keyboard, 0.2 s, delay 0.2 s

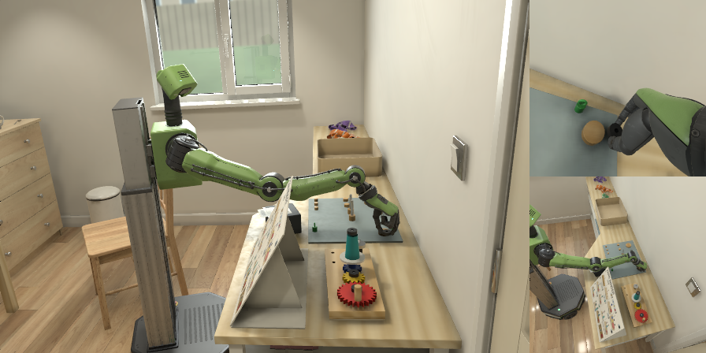R 371 700 1393, 0 100 0, 91 0 -41, 10, tips 15 30 124, 15 66 125, 6 44 67, -10 40 59. Base. Camera 737, -2 32 95, 100 6 0

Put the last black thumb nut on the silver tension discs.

> x10 middle 0 1 -1
